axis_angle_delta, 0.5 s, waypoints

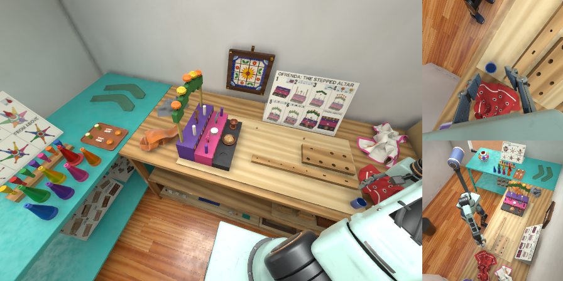R 393 -372 131, -1 0 -100, 67 74 0, 68. Base. Camera -8 157 751, 59 19 -79, 30 -95 0

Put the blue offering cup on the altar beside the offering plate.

position: -0.3 -0.8 -2.7; rotation: -0.89 -0.31 0.34 0.5
base: 0.0 0.0 0.0
